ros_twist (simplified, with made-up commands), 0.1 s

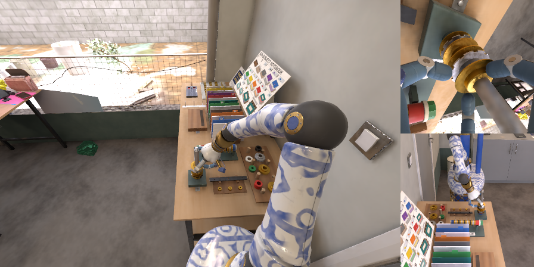R 479 128 110, 4 50 -86, 7 86 50, 43, tips 0 -28 131, 29 15 132, -24 15 131. Base. Camera 22 147 735, 74 -4 -68, -5 -100 0

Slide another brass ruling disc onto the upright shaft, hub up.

twist: {linear: {x: 0.000, y: 0.000, z: 0.000}, angular: {x: 0.00, y: 0.00, z: 0.00}}
gripper: {position: 0.029}
thumb: {thumb_x: 0.000, thumb_y: 0.000, thumb_z: 0.000}
index: {index_x: -0.014, index_y: -0.010, index_z: 0.000}
middle: {middle_x: 0.000, middle_y: 0.000, middle_z: 0.000}
cmd_vel: {linear: {x: 0.000, y: 0.000}, angular: {z: 0.00}}
